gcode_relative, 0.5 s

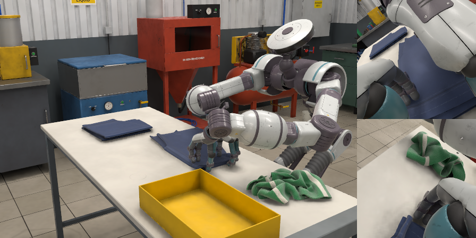R 769 234 24, -1 -10 -99, -1 99 -10, 64, tips 22 15 153, 29 100 155, 6 100 155. L 886 229 25, -1 -11 -99, 0 99 -11, 64, tips 21 -16 153, 30 -100 154, 6 -100 155. Base. Camera 1753 1447 658, -50 -81 -29, -85 53 -1

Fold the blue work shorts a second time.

T1 G91 G1 X-0.5 Y-2.5 Z-0.2 A-0.4 B0.0 C-0.1 S54.8
T1 M100 (thumb) -0.1 5.1 0.0
T1 M100 (index) 0.0 -5.3 -0.3
T1 M100 (middle) 0.1 -5.3 -0.1
T2 G91 G1 X0.0 Y-2.4 Z-0.3 A-0.5 B0.0 C0.0 S54.3
T2 M100 (thumb) -0.3 -5.1 -0.2
T2 M100 (index) 0.0 5.1 0.0
T2 M100 (middle) 0.0 5.4 0.5
